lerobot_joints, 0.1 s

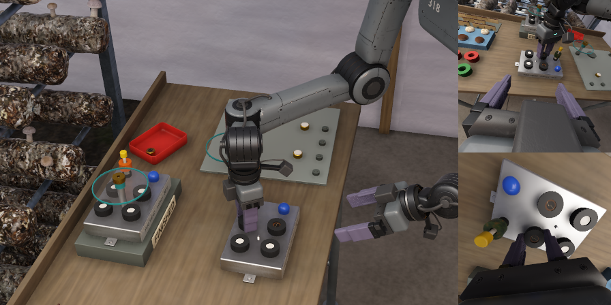R joints 9 0 -2 81 -69 -90 73, 432 -163 59, 0 0 -100, 3 100 0, 39. L joints 23 41 -109 120 52 -30 21, 278 12 162, 66 -56 -50, -64 -77 0, 94. Torso joints 638. Base. Camera 798 893 1111, -24 -75 -61, -94 33 -5
{"right_j1.pos": 8.7, "right_j2.pos": 0.1, "right_j3.pos": -1.8, "right_j4.pos": 81.1, "right_j5.pos": -68.9, "right_j6.pos": -89.6, "right_j7.pos": 72.6, "right_grip.pos": 41, "left_j1.pos": 22.7, "left_j2.pos": 41.3, "left_j3.pos": -108.7, "left_j4.pos": 119.6, "left_j5.pos": 52.0, "left_j6.pos": -30.0, "left_j7.pos": 21.5, "left_grip.pos": 100, "t1.pos": 637.9, "forward.pos": 0.0, "left.pos": 0.0, "turn_left.pos": 0.0}

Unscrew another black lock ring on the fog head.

{"right_j1.pos": 8.7, "right_j2.pos": 0.1, "right_j3.pos": -1.6, "right_j4.pos": 81.1, "right_j5.pos": -70.2, "right_j6.pos": -89.6, "right_j7.pos": 47.1, "right_grip.pos": 0, "left_j1.pos": 22.7, "left_j2.pos": 41.3, "left_j3.pos": -108.7, "left_j4.pos": 119.7, "left_j5.pos": 52.1, "left_j6.pos": -30.1, "left_j7.pos": 21.3, "left_grip.pos": 100, "t1.pos": 637.3, "forward.pos": -0.1, "left.pos": 0.1, "turn_left.pos": 0.0}
